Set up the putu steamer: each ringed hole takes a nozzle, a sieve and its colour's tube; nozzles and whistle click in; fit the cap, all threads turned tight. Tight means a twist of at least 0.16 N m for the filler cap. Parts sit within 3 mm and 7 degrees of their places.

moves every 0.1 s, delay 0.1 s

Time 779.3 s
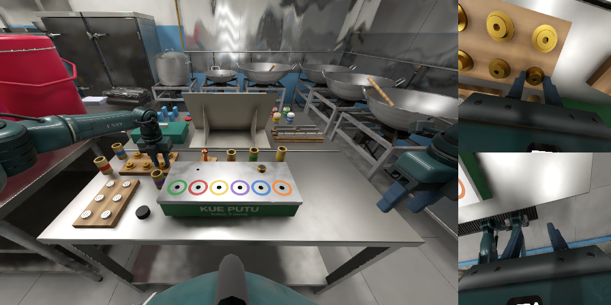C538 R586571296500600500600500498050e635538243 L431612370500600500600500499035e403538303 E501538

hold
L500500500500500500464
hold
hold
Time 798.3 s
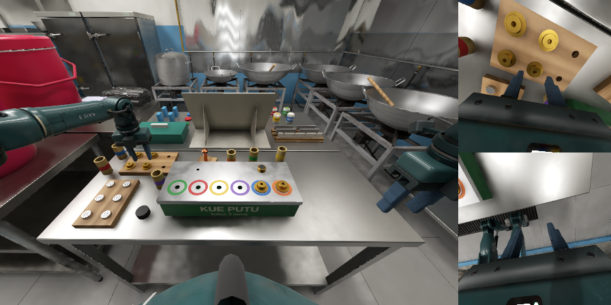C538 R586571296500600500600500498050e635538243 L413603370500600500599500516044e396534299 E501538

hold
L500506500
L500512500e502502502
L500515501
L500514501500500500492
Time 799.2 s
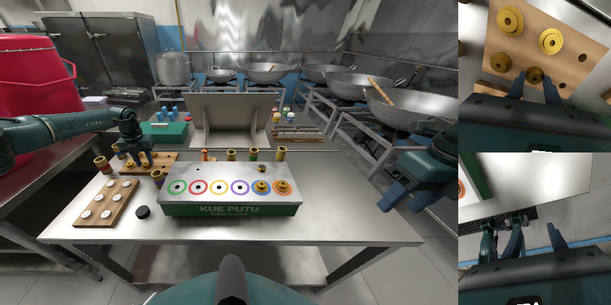C538 R586571296500600500600500498050e635538243 L414611370500600500599500516036e397537300 E501538

hold
hold
L500500500500500500464
hold
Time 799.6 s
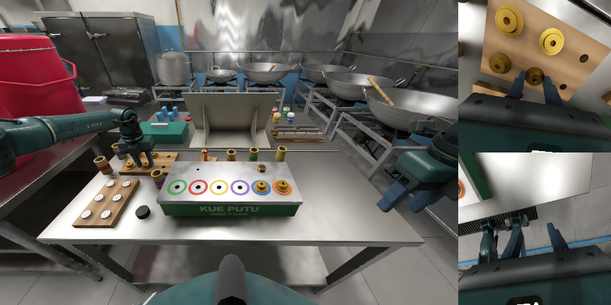C538 R586571296500600500600500498050e635538243 L413611370500600500599500516036e398537300 E501538

hold
hold
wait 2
L500498500
L500490500
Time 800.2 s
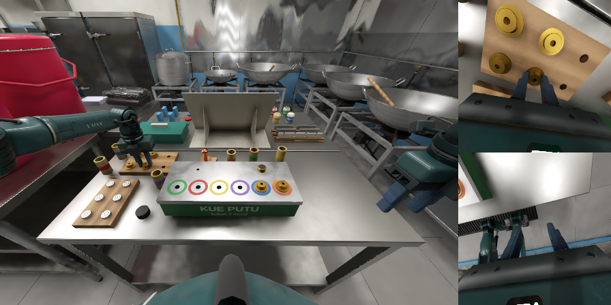C538 R586571296500600500600500498050e635538243 L413611370500600500599500516025e397537300 E501538

L501479500
L504466498500501500500
L509458495500502500500
L519457491500502500500
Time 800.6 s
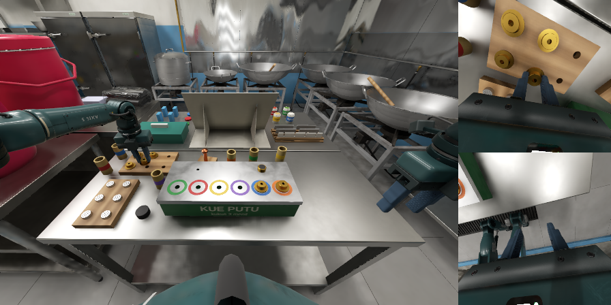C538 R586571296500600500600500498050e635538243 L414603370500600500599500515025e397533299 E501538

L529462486500502500500
L538470483500502500500e501480496
L543478481499502500500e505482499
L546486479499502500500
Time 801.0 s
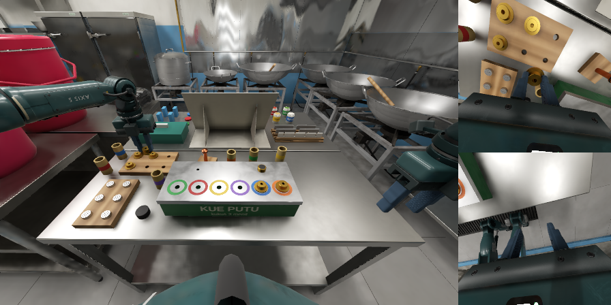C538 R586571297500600500600500498050e635538243 L428585364500600501599500512025e396523296 E501538

L548490478500502500500
L548493479500502500500
L549495479500502500500
L549497478499502499500e518492509
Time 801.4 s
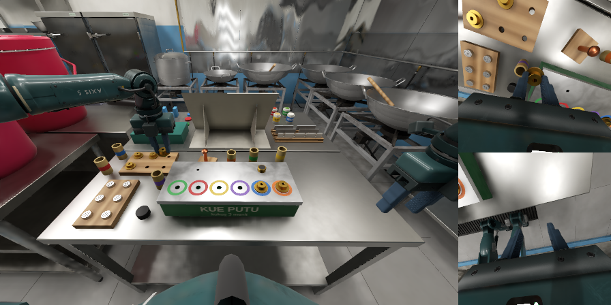C538 R586571296500600500600500498050e635538243 L449581354499600500600501509025e401519298 E501538

L548499478499503499500e520491509
L548500479500503500500
L549500479
L549501478500502500500
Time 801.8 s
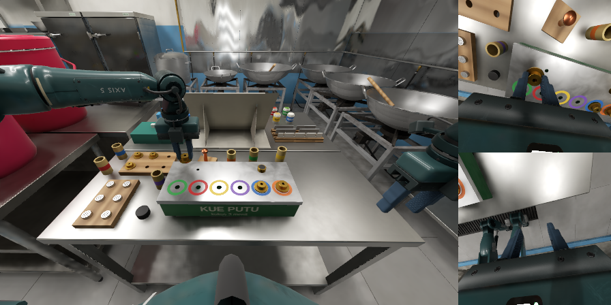C538 R586571296500600500600500498050e635538243 L471581345499600500600501505025e411515303 E501538

L548502478
L548503479500502499500e533495510
L548504479500503499500e535495509
L546505479e535498508
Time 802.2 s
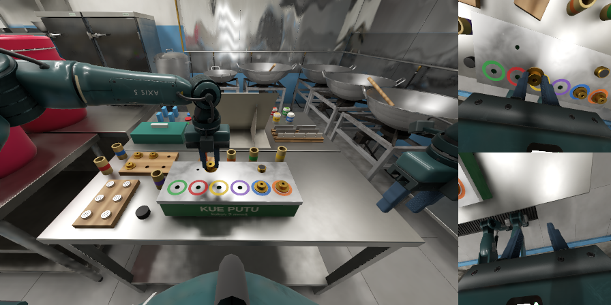C538 R586571296500600500600500498050e635538243 L492582335500600500600500502025e426514307 E501538

L541507482500502500500e533501506
L530509487500502500500
L519509491500502499500
L509506496500501499500
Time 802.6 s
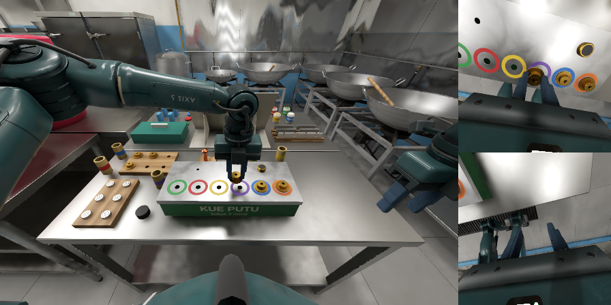C538 R586571296500600500600500498050e634538243 L507585328499600500600501499025e437514309 E501538

hold
hold
hold
hold
L500503500
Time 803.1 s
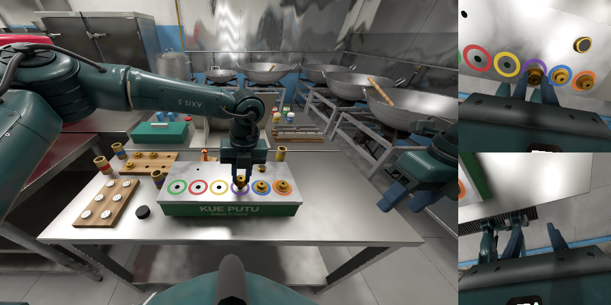C538 R586571296500600500600500498050e635538243 L509586327500600500600500499025e438515310 E501538

L500507500
L499508500
L499508500
L500508500
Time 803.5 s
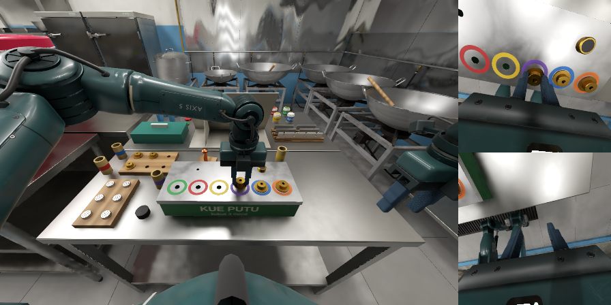C538 R586571296500600500600500498050e635538243 L509588327500600500600500499025e438516310 E501538

L501509500
L500510500
L500511500
L500511500
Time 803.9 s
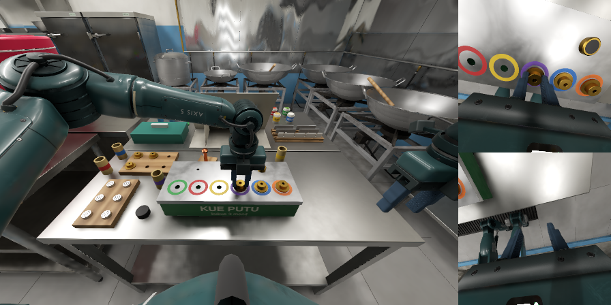C538 R586571297500600500600500498050e635538243 L509591328500600500600500499025e438518311 E501538

L500512500
L500511500
L500507500
L500502500
L500497500
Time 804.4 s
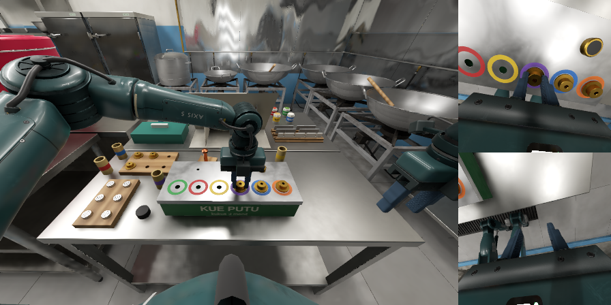C538 R586571297500600500600500498050e635538243 L509592328500600500600500499025e438518311 E501538

L500495500
hold
hold
L500496500500500500519
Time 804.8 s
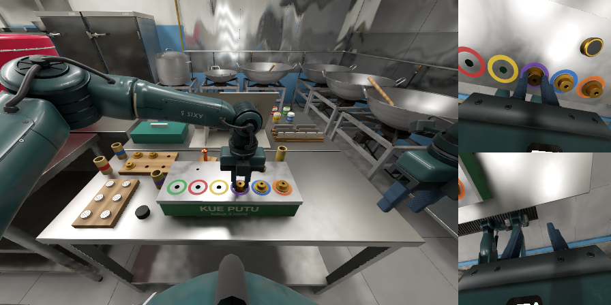C538 R586570296500600500600500498050e635538243 L509592327500600500600500499025e438518311 E501538

hold
hold
hold
L500495499
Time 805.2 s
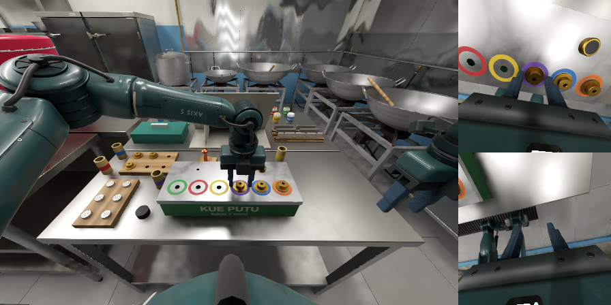C538 R586571296500600500600500498050e635538243 L509591328500600500600500499044e438518311 E501538

L500485499
L491482505501499500500
L476486516501497500500e480491495
L463492523501496500500
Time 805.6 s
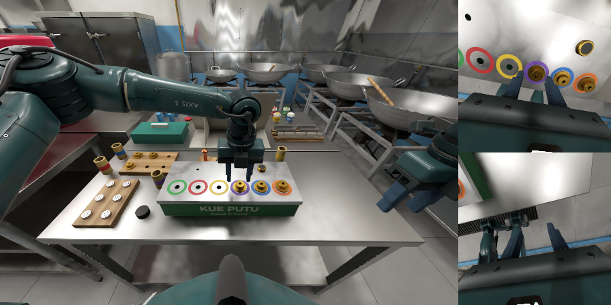C538 R586571296500600500600500498050e635538243 L504585331500600501600500501044e433515309 E501538

L458497527501496500500
L456501528501496500500
L455503528502496501500
L455504528502496501500
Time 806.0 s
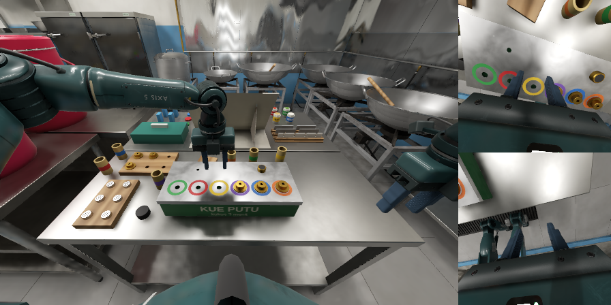C538 R586571296500600500600500498050e635538243 L485585343500600503600500507044e420516307 E501538

L456505528502496500500e477503492
L456505528501495500500e479504492
L456504528501495500500
L456505528502496501500
